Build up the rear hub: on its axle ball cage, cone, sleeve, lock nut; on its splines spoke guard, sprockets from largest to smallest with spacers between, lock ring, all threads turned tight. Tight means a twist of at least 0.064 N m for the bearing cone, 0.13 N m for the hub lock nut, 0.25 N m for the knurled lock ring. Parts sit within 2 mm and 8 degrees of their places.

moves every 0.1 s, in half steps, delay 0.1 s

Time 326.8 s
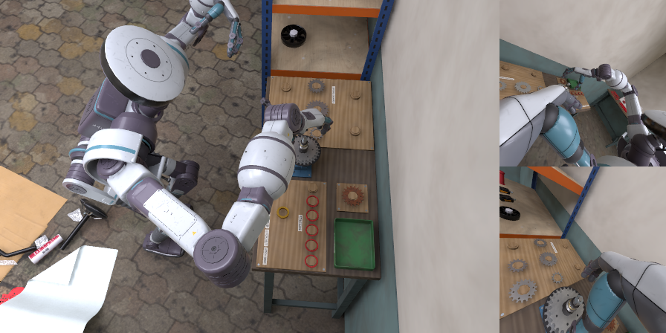C562 R538836459500600500586500552106t521494653i534621655m509621655e476779336 L461797530448531421415480548119t521514652i530370654m506370654e428878623

hold
hold
R500486496t500503501i500499500m500499500
R501472492t500507501i500495500m500495500
R502474480t500510500i500492500m500492500
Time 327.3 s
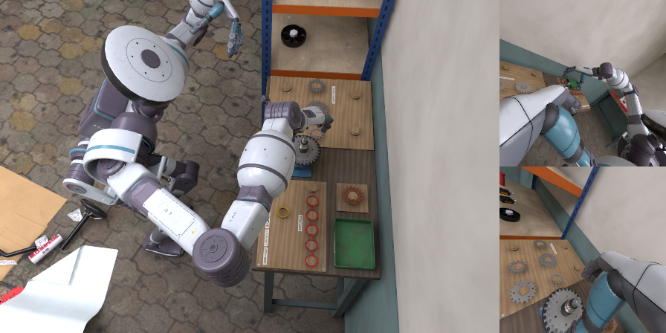C562 R538832459500600500586500552104t521496653i534620655m509621655e475777336 L461797530448531421415480548119t521514652i530370654m506370654e428878623

R504488468t500510500i500490500m500490500
R508506449500502500500t500509500i500490500m500489500
R510524431500504500500t500509500i500489500m500489500e461522457
R511548421502504500500t500510500i500489500m500489500e453532450
R511566421500504500500t500509500i500489500m500489500
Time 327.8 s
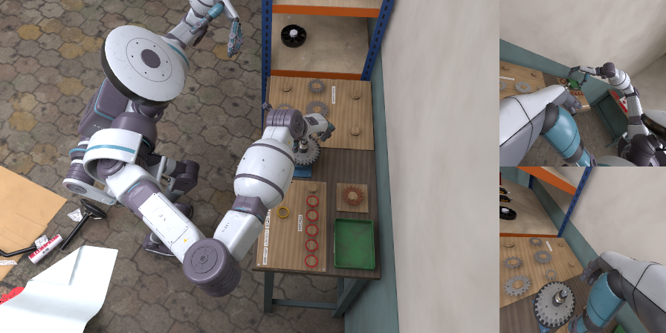C562 R540832448500600500586500550077t522509654i534606655m509607655e469780329 L461797530448531421415480548119t521514652i530370654m506370654e428878623

R511580425500506500500t500509500i500489500m500489500
R510586429500506500500t500509500i500495500m500495500
R510588431500506500500t500501500i500499500m500499500e462548463
R508586432t500505499i500495499m500495499e463542470
R507576440500504500500t500499500i500498500m500498500
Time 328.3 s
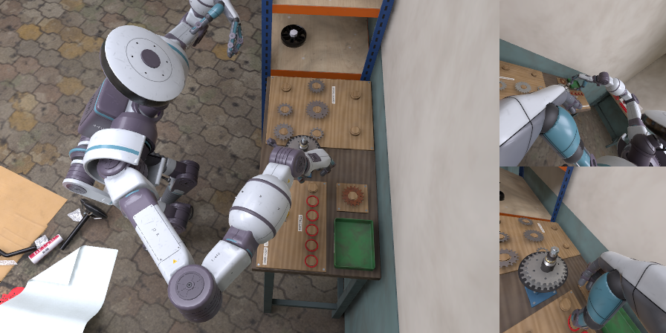C562 R542852429500600500589500546052t522522654i534594655m509594655e458793318 L461797530448531421415480548119t521514652i530370654m506370654e428878623

R506566450500504500500t500503500m500498500
R506546462498504500500t500508499i500497500m500497499
R503530476t500502500i500501500m500500499
R501514490i500501500m500501500
Rm500502501
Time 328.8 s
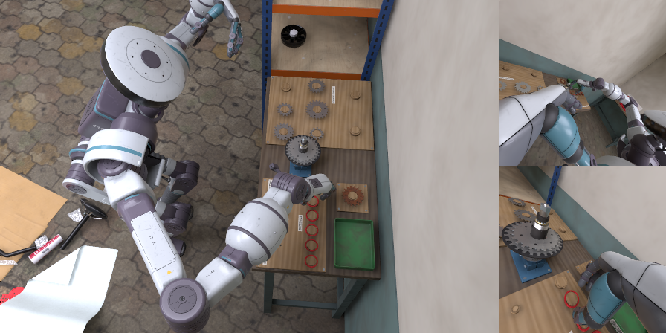C562 R544867417500600500590500544042t522527653i534590655m509590654e452802313 L461797530448531421415480548119t521514652i530370654m506370654e428878623

R500500500
hold
hold
R505510511
R508524521
R508536519e521506511
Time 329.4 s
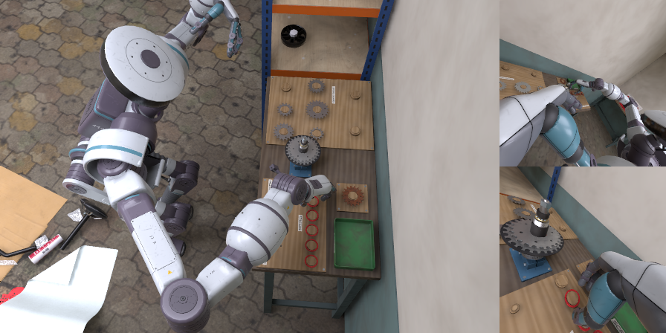C562 R544869418500600500590500544047t521524653i534592655m509592655e452802313 L461797530448532421415480548119t521514652i530370654m506370654e428878623

R505540511
R502536504
R500530502
R500516500
hold
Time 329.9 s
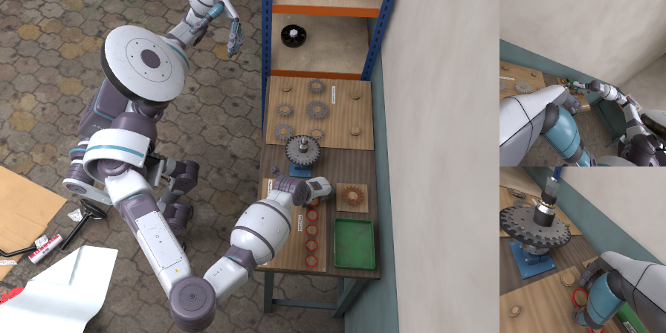C562 R545878420500600500590500544047t521524653i534592655m509592655e456805315 L461797530448532421415480548119t521514652i530370654m506370654e428878623

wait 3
Rt500504500i500496500m500496500
Rt500506500i500495500m500495500
Ri500495500m500495500
Rt500506500i500495500m500495500
Rt500505500i500495500m500495500
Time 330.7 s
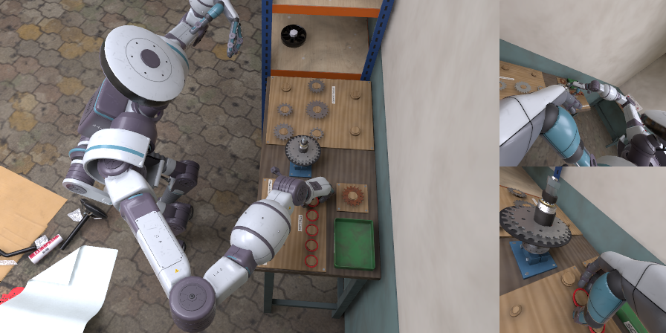C562 R545878420500600500590501544040t521527654i534587655m509588655e456806315 L461797530448531421415480548119t521514652i530370654m506370654e428878623

Rt500506500i500495500m500495500
Rt500502500i500499500m500499500
Rt501505499i500499499m500499499
hold
R502502498t501507498i500497499m500497499
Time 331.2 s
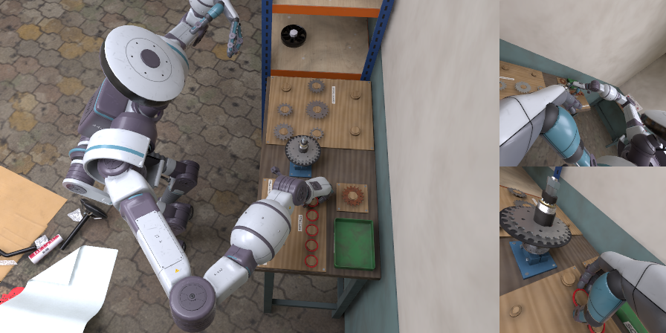C562 R545878420499600500590501544036t521528654i534584655m509584655e456805315 L461797530448531421415480548119t521514652i530370654m506370654e428878623

R502498500
R500496500
R500492500
R500488500
R500478500
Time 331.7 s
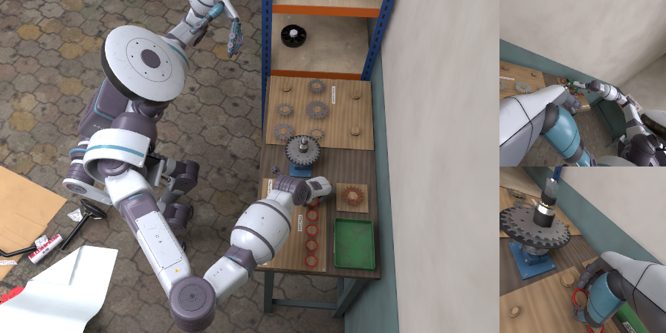C562 R545877420500600500590500544035t522529653i534584654m509584655e456805315 L461797530448531421415480548119t521514652i530370654m506370654e428878623

R500464502e494480497
R499446510500498500500e500472502
R495432526500494500500e509466509
R491424541500492500500e514464514
R490412553500488500500e522456521
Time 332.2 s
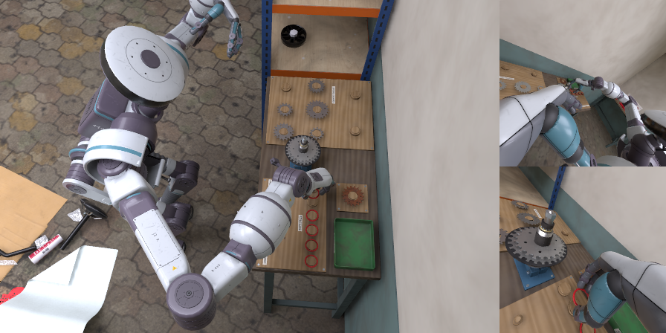C562 R545864423500600500589500546035t522529653i534584654m509584655e456800315 L461797530448531421415480548119t521514652i530370654m506370654e428878623

R487410561500484500500e527452527
R487410563500484502500
R488410565500484502500
R488412567500484500500e532454536
R486424571502484500500e534456540
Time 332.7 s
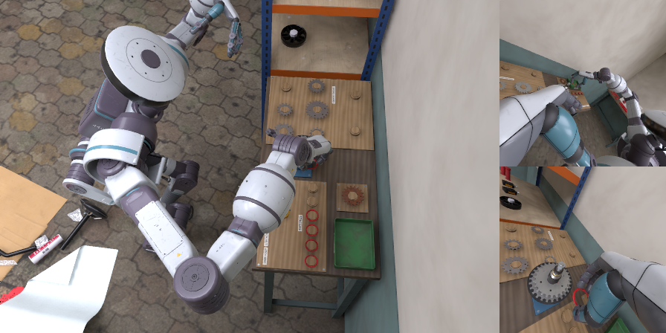C562 R541840440500600499582500558035t522529653i534584654m509584655e463788322 L461797530448531421415480548119t521514652i530370654m506370654e428878623

R483440575502486500500e536464540
R486464569500490500500e536474538
R489486557500492500500e531484532
R493512539e523496523
R495532524e517508512
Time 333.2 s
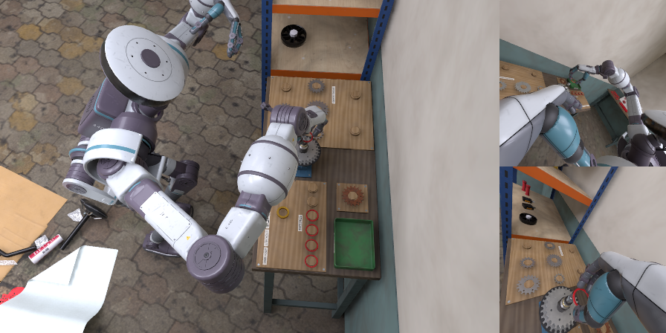C562 R538830457500600500575500566035t522529653i534584654m509584655e472779333 L461797530448531421415480548119t521514652i530370654m506370654e428878623

R497548512e512518503
R500556504e508522499
R500554500
R500542500
R500526500
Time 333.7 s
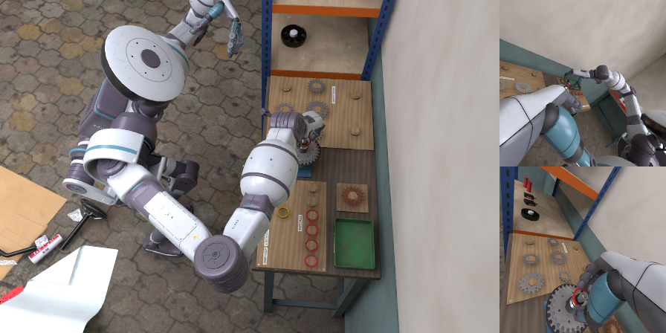C562 R537842459500600500575500566035t522529653i534584654m509584655e476783334 L461797530448531421415480548119t521514652i530370654m506370654e428878623

R500510500
hold
hold
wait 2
R502510500
R502520498
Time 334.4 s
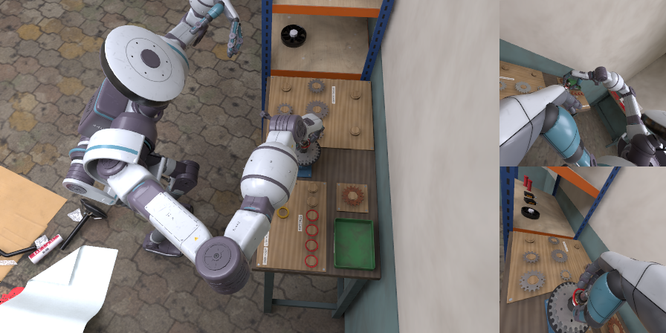C562 R537845459500600500575500566035t522529653i534584654m509584655e476785334 L461797530448531421415480548119t521514652i530370654m506370654e428878623

R502522498
R500516498
R498510500
hold
R498502500
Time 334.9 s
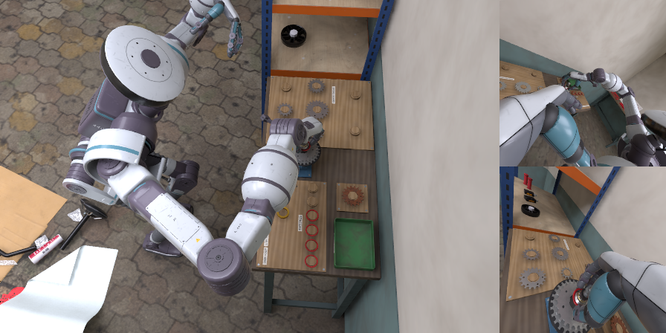C562 R537849459500600500575500566035t522529653i534584654m509584655e477788333 L461797530448531421415480548119t521514652i530370654m506370654e428878623

R498500498
hold
R498500498
R500504500
hold
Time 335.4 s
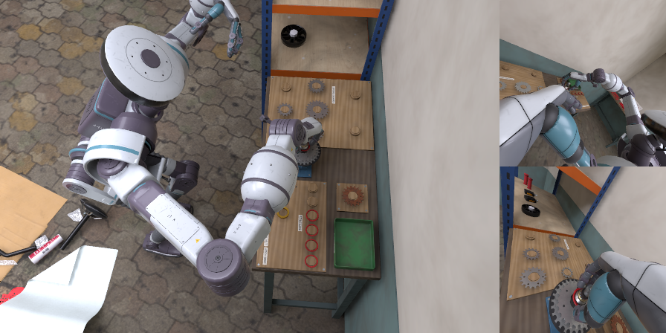C562 R537849459500600500575500566035t522529653i534584654m509584655e476788333 L461797530448531421415480548119t521514652i530370654m506370654e428878623

R502506500
R500506500
R500506500
hold
hold
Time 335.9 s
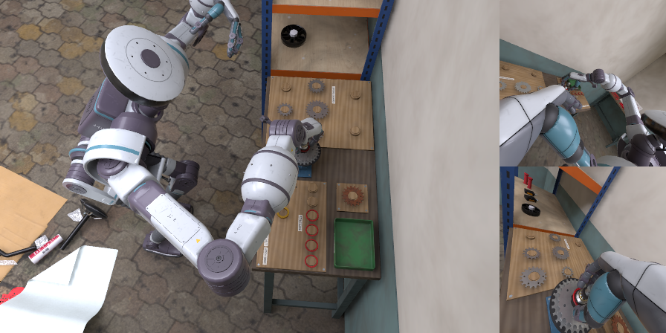C562 R537850459500600500575500566035t522529653i534584654m509584655e477789333 L461797530448531421415480548119t521514652i530370654m506370654e428878623

hold
R500506500
R500512500
R500514500e500498500
R500512500e500498500
R500506500
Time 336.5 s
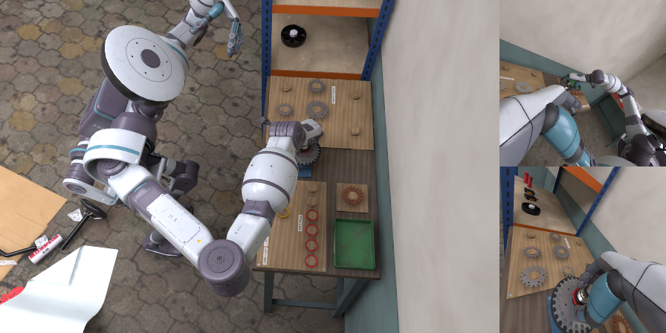C562 R537852459500600500575500566035t522529653i534584654m509584655e477789333 L461797530448531421415480548119t521514652i530370654m506370654e428878623

hold
hold
hold
Rt499504500i499497500
Rt500501500i500499500m500499500
Rt500499500i500501500m500501500
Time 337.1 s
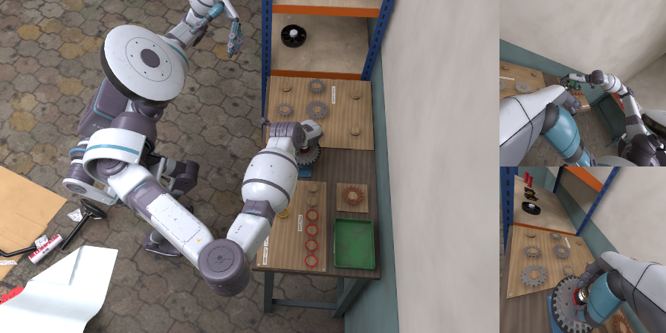C562 R537853459500600500575500566035t522529653i534584655m509584655e477789333 L461797530448531421415480548119t521514652i530370654m506370654e428878623

hold
Rt500499500i500501500m500501500
Rt500499500i500501500m500502500
Rt500496500i500503500m500504500
Rt500492500i500508500m500510500
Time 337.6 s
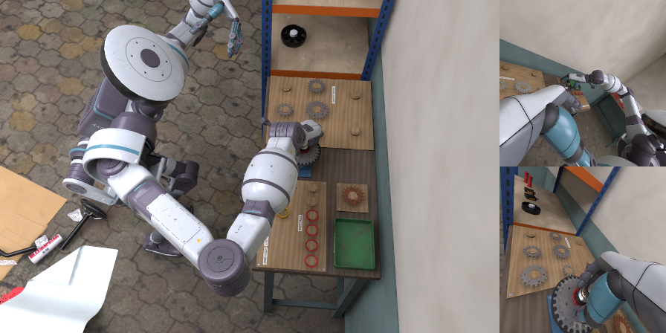C562 R537853459500600500575500566038t522528653i534586655m509586655e477789333 L461797530448531421415480548119t521514652i530370654m506370654e428878623

Rt500487500i500510500m500514500
Rt500483500i499512500m500517499
Rt500481499i499512500m500518499
Rt500481499i499512500m500518499
Rt500494500i500510500m500506500
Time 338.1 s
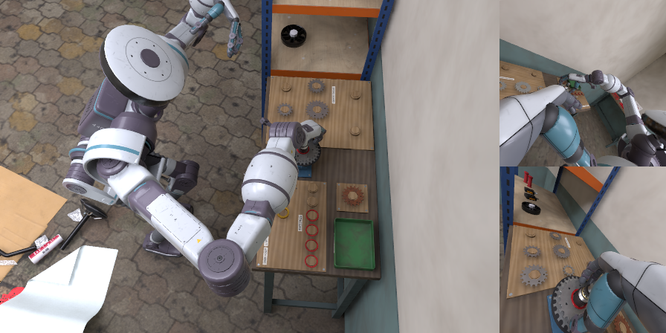C562 R537853459500600500575500566077t522507653i534602655m509608654e477789333 L461797530448531421415480548119t521514652i530370654m506370654e428878623

Rt500503501i500507500m500498501
Rt500508501i500502500m500494501
Ri500499500
Ri500498500m500498500
hold
hold
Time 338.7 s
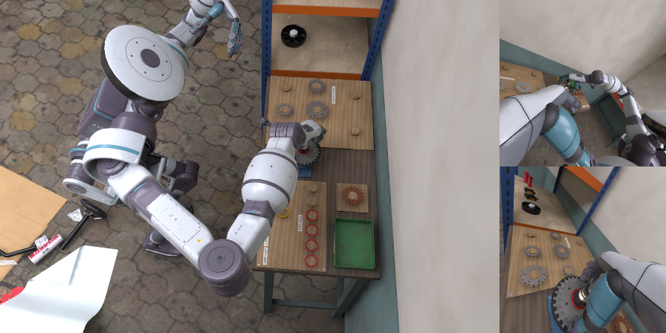C562 R537853459500600500575500566079t522508653i534608655m509608655e477789333 L461797530448531421415480548119t521514652i530370654m506370654e428878623

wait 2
R500496500
R500492500
R500480500
R500468500
R500454500
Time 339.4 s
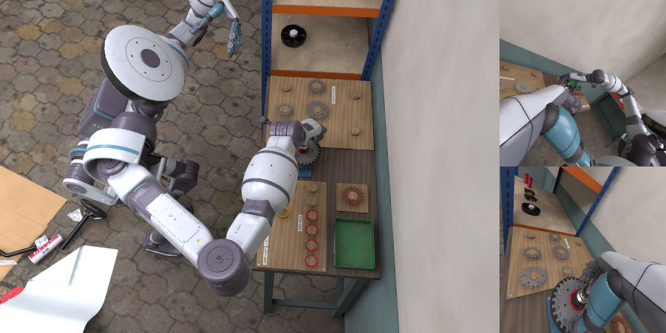C562 R537850459500600500575500566079t522508653i534608655m509608654e477789333 L461797530448531421415480548119t521514652i530370654m506370654e428878623

R500446500
R500442500e490468501
R500442502e493466507
R502444504e497474508
R503448508e501476510
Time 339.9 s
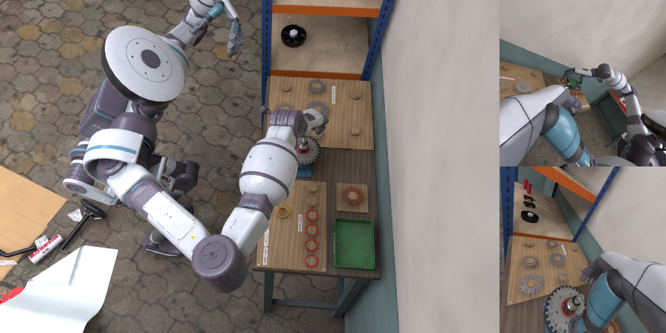C562 R537834459500600500575500566079t522508653i534608655m509608654e475781334 L461797530448531421415480548119t521514652i530370654m506370654e428878623

R506466519e510482517
R510484531e521484529
R518504548500496500500e536494540
R525518565500494500500e546498552
R527538578500492500500e557510563
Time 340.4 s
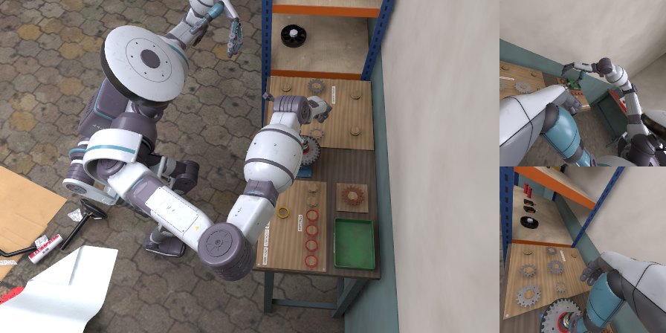C562 R541831469500600500574500568079t522508653i534608655m509608654e482777343 L461797530448532421415480548119t521514652i530370654m506370654e428878623

R529554582500492500500e559518565
R529564582500492500500e557524565
R527568578500492498500e553532563
R525572577502490498500e551536566
R525572575502490498500
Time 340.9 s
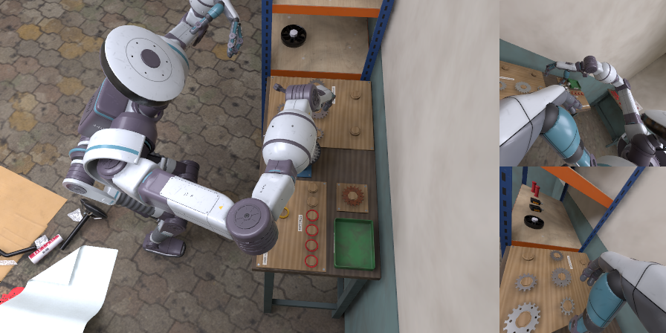C562 R547846489499600499569501573079t522508653i534608655m509608654e494782358 L461797530448532421415480548119t521514652i530370654m506370654e428878623

R527570576500492498500
R525570575500492498500
R522562567502492498500e533538560
R520552555502494498500e524530549
R515536540e518522538
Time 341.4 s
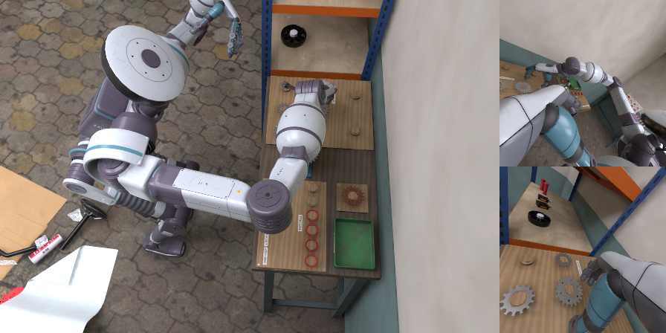C562 R554863508499600499563501578079t522508653i534608655m509608654e506793376 L461797530448532421415480548119t521514652i530370654m506370654e428878623

R509526525e511514525
R503512510e505508511
R502502502
hold
R500500500
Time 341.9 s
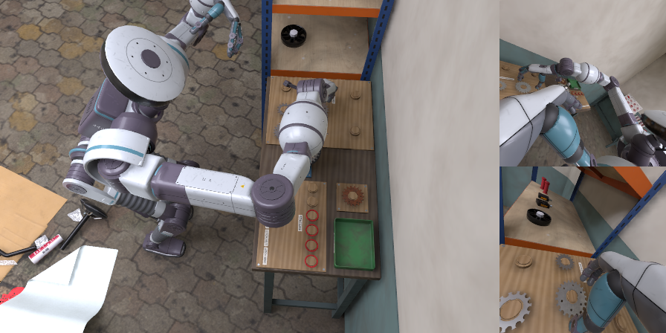C562 R556868513500600500562500578079t522508653i534608655m509608654e508796382 L461797530448531421415480548119t521514652i530370654m506370654e428878623

R500498500500498500500
hold
hold
hold
R501510510
R500518518
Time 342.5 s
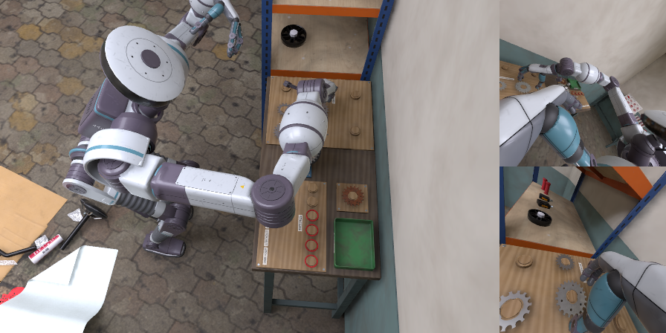C562 R556867513500600500562500579079t522508653i534608655m509608654e508796382 L461797530448531421415480548119t521514652i530370654m506370654e428878623

R499528522
R500530518
R499530510
R500522502e502504504
R500512500e500500500
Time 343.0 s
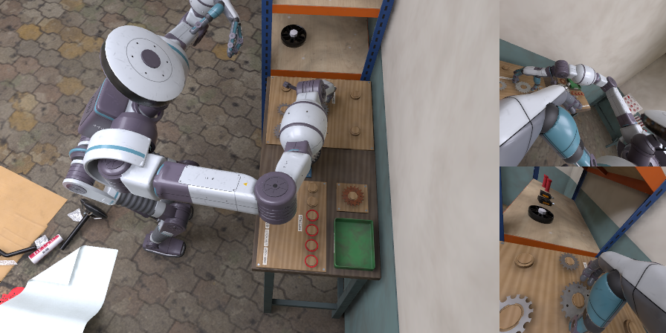C562 R556875517500600500562500579079t522508653i534608655m509608654e510800386 L461797530448531421415480548119t521514652i530370654m506370654e428878623

R500504500
hold
hold
hold
Rt500502500i500497500m500496500
R500502500t500499500i500494500m500493500
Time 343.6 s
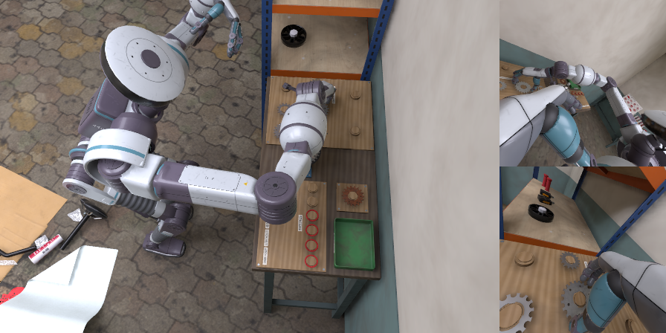C562 R556876517500600500562500579078t522509653i534607655m509607654e510801386 L461797530448531421415480548119t521514652i530370654m506370654e428878623

Ri500491500m500490500
Ri500489500m500499500
Rt500508500i500499500m500498500
Rt500511500i500500499m500498500
Rt500511500m500496500
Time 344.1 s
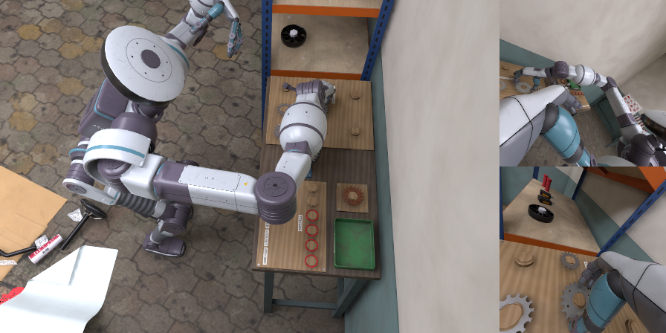C562 R556875517500600500562500579070t521510653i534599655m509602655e510801386 L461797530448531421415480548119t521514652i530370654m506370654e428878623

Rt500510499i500497500m500494499
Rt500509499i500495500m500493499
Rt501510499m500492499
Rt501511499i500496500
Rt501512499
Rt501513499i499496500m500491498
Rt501514499
Rt501515499i499495500m500490498
Rt501516498i499495499
Rt501517498i499494499
Rt501518498m500489498
R500502500t501519498
hold
R500500500
R500498500
R500496500
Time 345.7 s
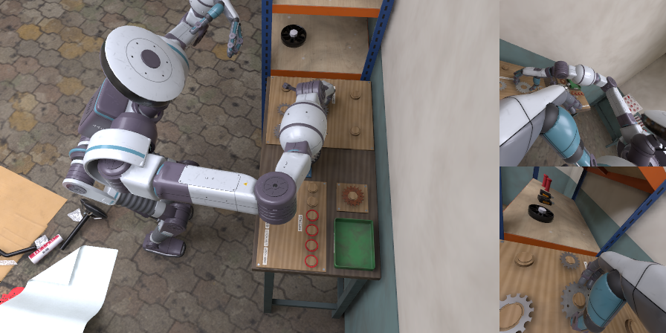C562 R556875517500600500562500579063t521515653i534597654m509600655e510800386 L461797530448531421415480548119t521514652i530370654m506370654e428878623

R500492500
R500490500
R500480500
R500464498
R495448489500498500500e491468487
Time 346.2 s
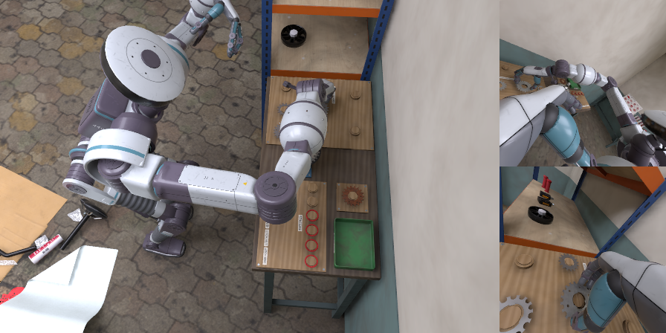C562 R556872517500600500562500579063t521515653i534597654m509600655e510799386 L461797530448531421415480548119t521514652i530370654m506370654e428878623

R491442475500494500500
R485438454500484500500
R479436435500472500500
R477430425500464502500
R473426420500460502500e467496424
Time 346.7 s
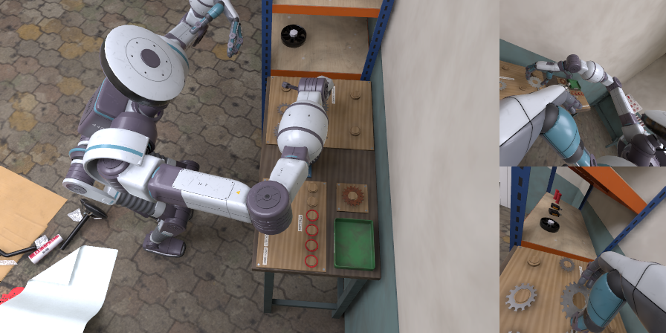C562 R552856506501600500549500587063t521515653i534597654m509600655e506793376 L461797530448531421415480548119t521514652i530370654m506370654e428878623

R473426418500460502500
R473426418500460502500
R473428418500460502500
R472434414498460504500e470510446
R470446410498462504500e470508450
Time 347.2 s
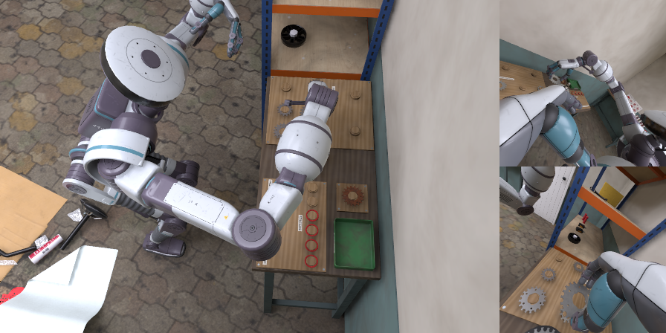C562 R545837484501600501515499599063t521515653i534597654m509600655e497795357 L461797530448531421415480548119t521514652i530370654m506370654e428878623

R471460406498464502500e468510450
R474478414498468502500e471514456
R478498431498478504500e476520463
R485516454498488504500e481518472
R491536471e486524478
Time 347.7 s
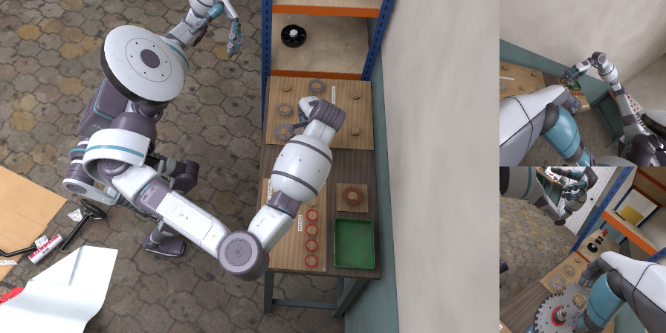C562 R538830463501600500489500599063t521515653i534597654m509600655e489798344 L461797530448531421415480548119t521514652i530370654m506370654e428878623

R496540485e491516487
R497542494
R500526500
hold
hold
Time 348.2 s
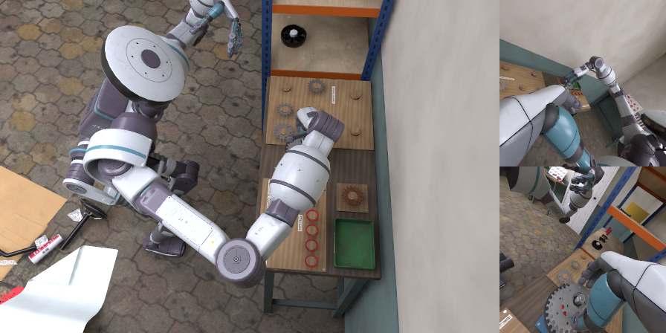C562 R537839460500600500487500599063t521515653i534597654m509600655e487803341 L461797530448531421415480548119t521514652i530370654m506370654e428878623

hold
hold
hold
R500512500
R500524500
R500526500
